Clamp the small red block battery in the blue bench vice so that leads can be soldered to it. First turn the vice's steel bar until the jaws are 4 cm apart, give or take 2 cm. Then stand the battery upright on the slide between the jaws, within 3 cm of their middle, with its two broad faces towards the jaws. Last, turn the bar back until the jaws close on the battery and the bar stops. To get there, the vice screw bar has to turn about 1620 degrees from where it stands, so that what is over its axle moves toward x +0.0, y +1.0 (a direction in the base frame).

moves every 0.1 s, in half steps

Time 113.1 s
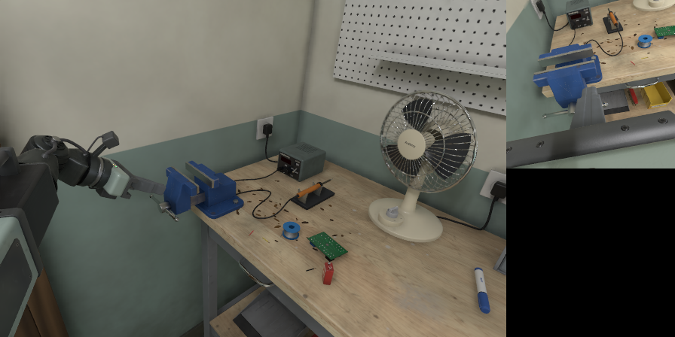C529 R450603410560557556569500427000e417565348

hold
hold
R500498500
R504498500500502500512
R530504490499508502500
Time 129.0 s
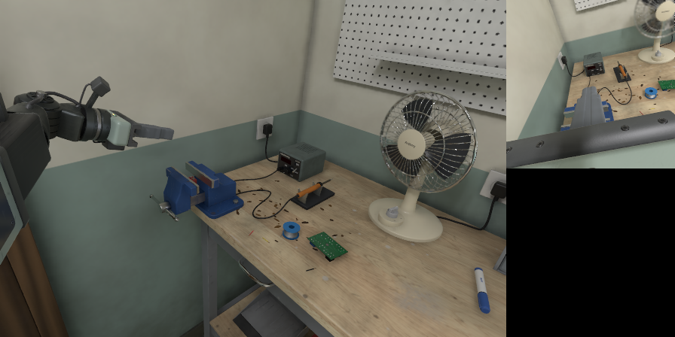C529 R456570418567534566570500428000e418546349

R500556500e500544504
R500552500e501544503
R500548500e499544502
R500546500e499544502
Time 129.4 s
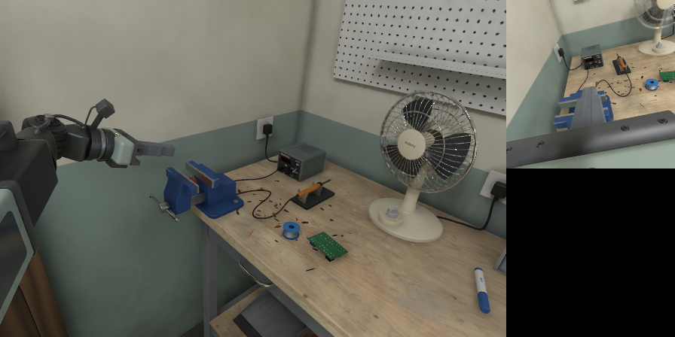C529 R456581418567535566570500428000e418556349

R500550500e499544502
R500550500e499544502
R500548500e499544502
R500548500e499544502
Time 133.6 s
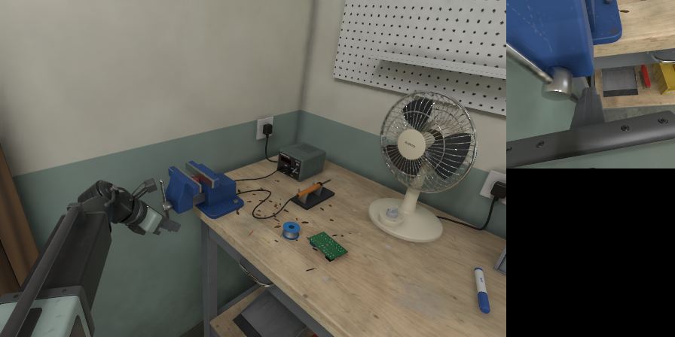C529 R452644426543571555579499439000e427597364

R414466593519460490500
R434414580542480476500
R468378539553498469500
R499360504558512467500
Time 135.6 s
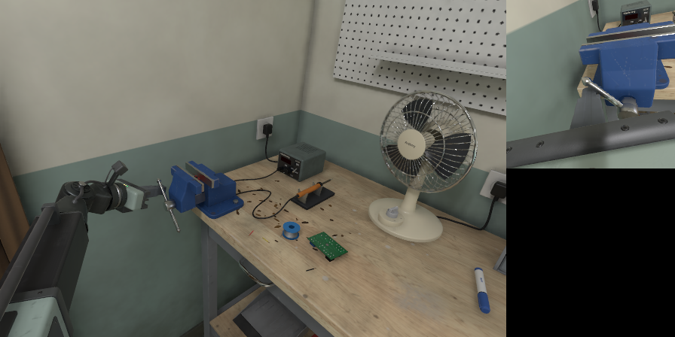C529 R443619439550532580585500447000e416597360

R579450415516534487500
R585506409497534503500
R576560420479530520500
R552604443465520536500
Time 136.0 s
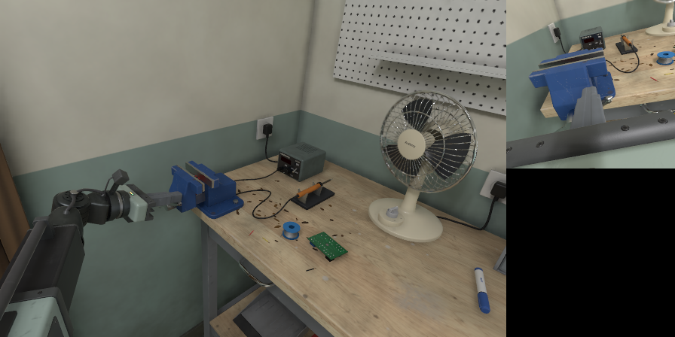C529 R459618421567532567570500429000e420597352

R513634488455504544500
R478632524451486547500
R441604563457464539500
R418562588472450523500
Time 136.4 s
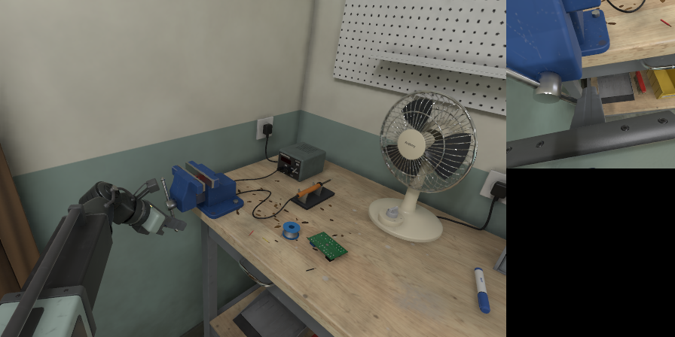C529 R457643425548569555576499435000e429597364

R413500595501454503500
R418448594530468484500
R446400567549488474500
R478370530557504469500
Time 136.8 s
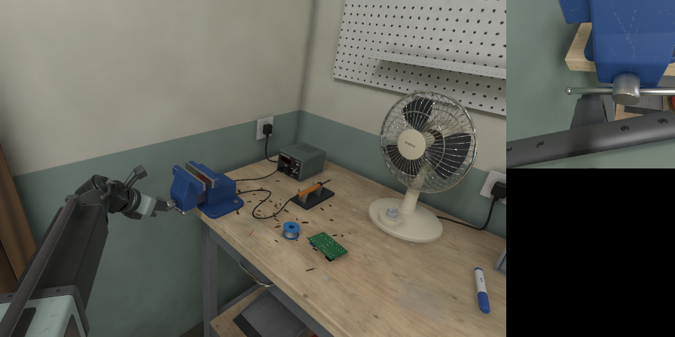C529 R442635441539556573588500453000e421597367

R514366486554516467500
R548392448543526474500
R575436420524532484500
R583488408503534497500
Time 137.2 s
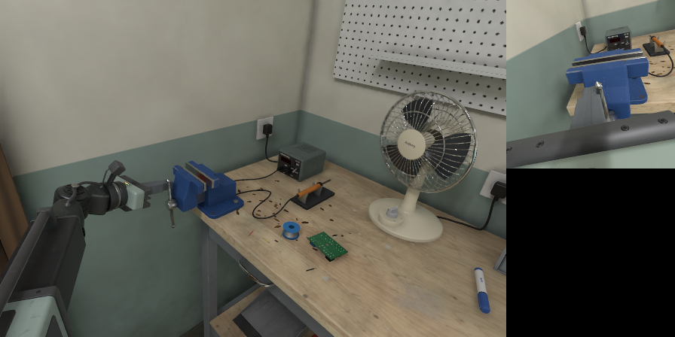C529 R451613432559524577579500439000e417596356

R570532425488528508500
R549552446483518517500
R522542476487510512500
R508518490
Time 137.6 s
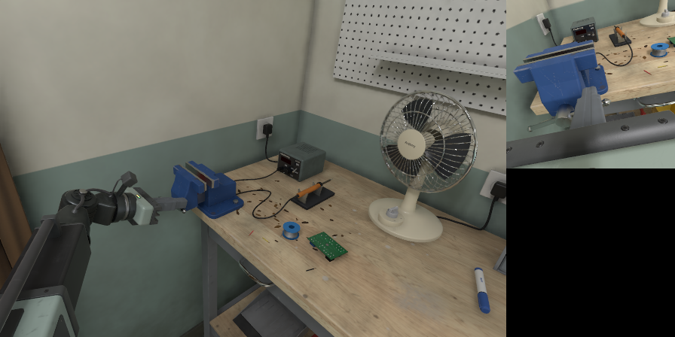C529 R461620421568535565569500428000e422596353

hold
hold
hold
R501508498499500502500
R503512499499500504500
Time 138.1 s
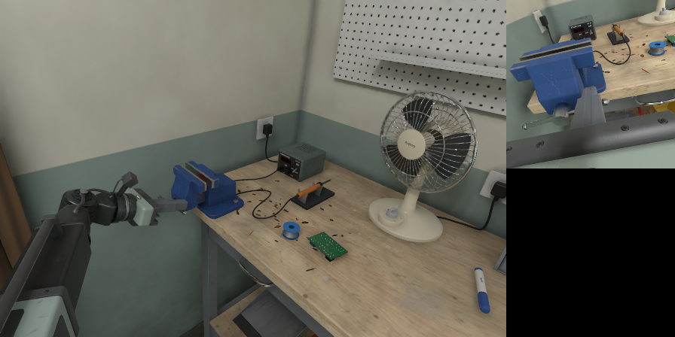C529 R462621420568536564569500427000e422597353

R503514497496500505500
R503512497496502505500
R504512495496502505500
R504512495494502504500
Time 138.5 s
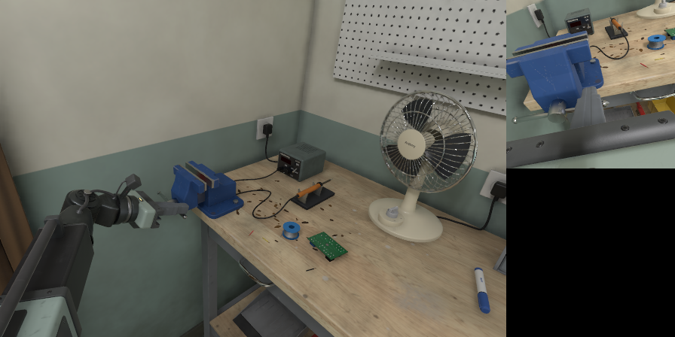C529 R462623420567540563568500427000e423597353

R503514497494502504500
R501514498495500507500
R501514496495500507500
R501516496493500506500
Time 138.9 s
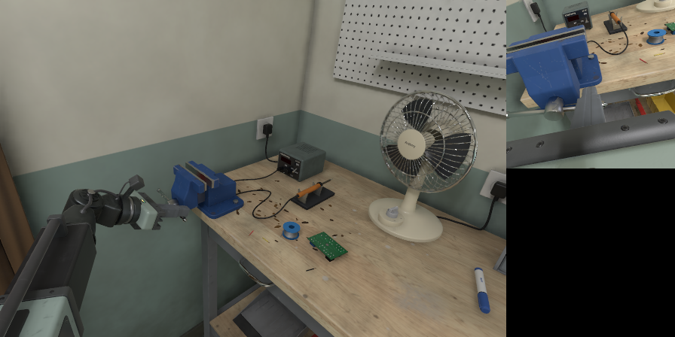C529 R463626420566543562568500427000e424597354

R500500500501500498500
hold
hold
hold
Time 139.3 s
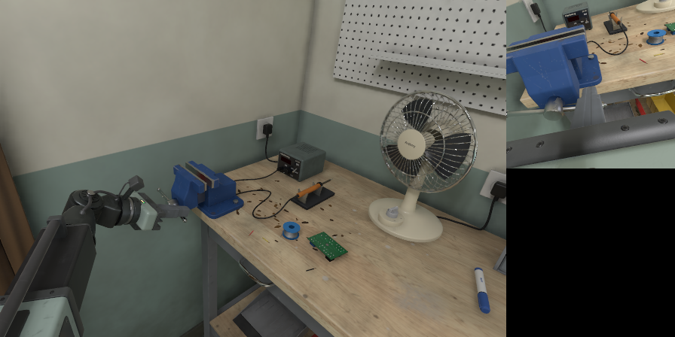C529 R463626420566542562568500427000e424597354

hold
hold
R493486495504500495500
R482474491508500490520
R465478473
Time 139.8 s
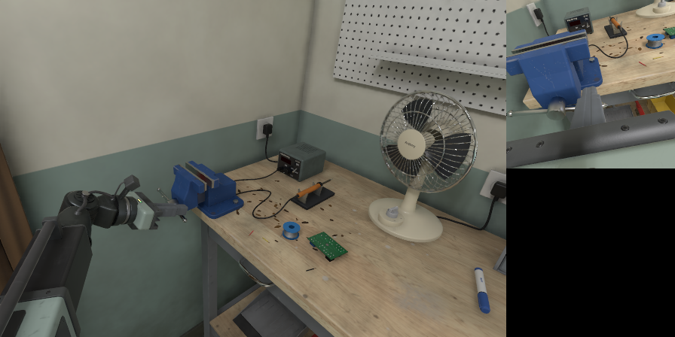C529 R461623419568539563568500427000e421597352

R448492456503500497540
R438496444500500500540
R437498441500500500540
R448500452500500500540
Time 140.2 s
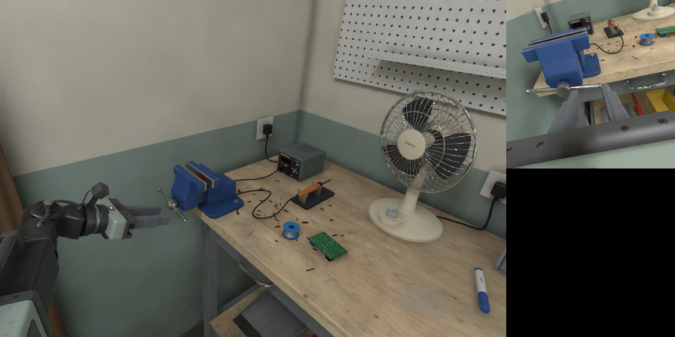C529 R450622409568537563568500427036e411597341

R462500466500500500540
R481502484
hold
hold
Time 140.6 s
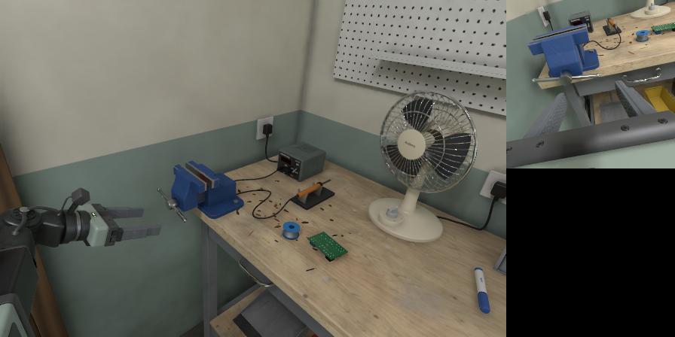C529 R443622403568537563568500427080e407597337

R500500500
hold
hold
hold
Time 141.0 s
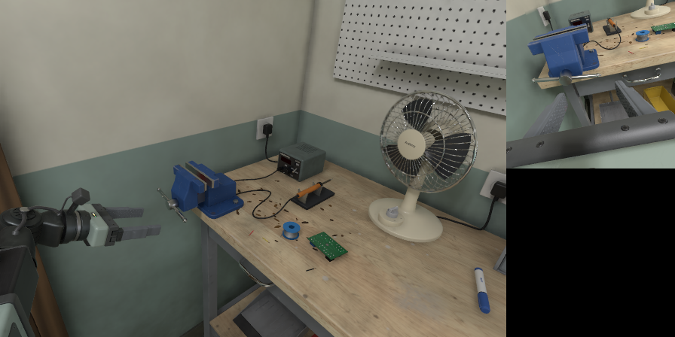C529 R443622403568537563568500427080e407597337

hold
hold
hold
hold
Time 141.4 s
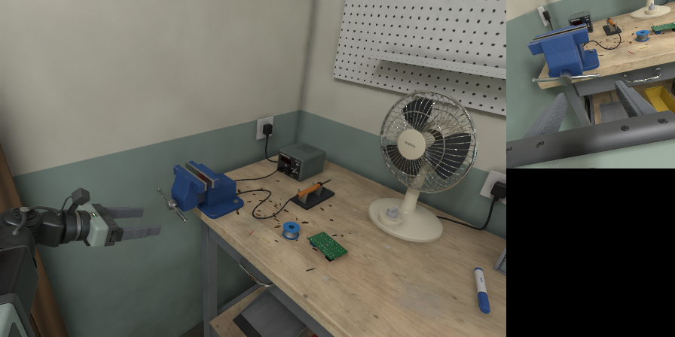C529 R443622403568537563568500427080e407597337

hold
hold
hold
hold
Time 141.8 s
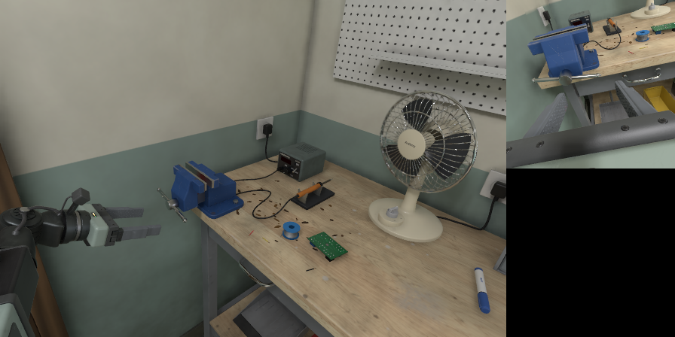C529 R443622403568537563568500427080e407597337

hold
hold
hold
hold
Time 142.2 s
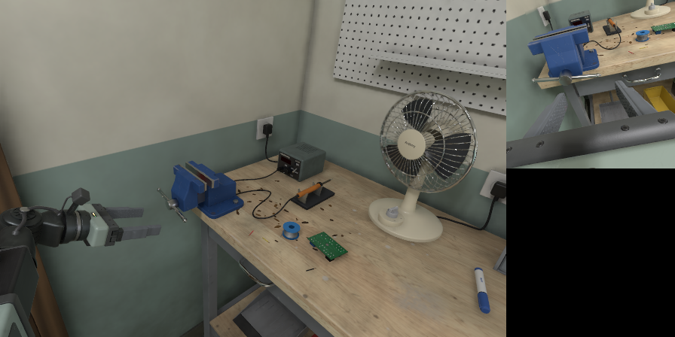C529 R443622403568537563568500427080e407597337

done
